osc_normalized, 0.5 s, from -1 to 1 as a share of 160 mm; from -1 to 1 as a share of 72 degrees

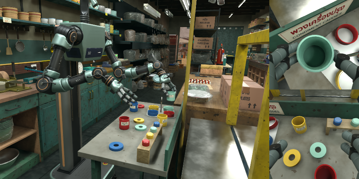R 516 -272 167, 81 12 -57, 14 -99 0, 97, tips 0 -58 145, 12 57 147, -12 57 147. L 670 127 121, 51 -32 -80, -55 -84 -1, 53, tips 0 37 145, 12 -33 146, -12 -33 146. Base. Camera 838 -1251 461, -30 93 -23, 95 31 3

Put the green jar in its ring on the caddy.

[0.000, 0.000, 0.000, 0.000, 0.000, 0.000, -0.55, 0.000, 0.000, 0.000, 0.000, 0.000, 0.000, 0.000, 0.000, 0.000, -0.035, -0.183, -0.185, 0.006, 0.008, -0.186, 0.40, 0.000, 0.000, 0.000, 0.000, 0.000, 0.000, 0.000, 0.000, 0.000, 0.000, 0.000, 0.000]
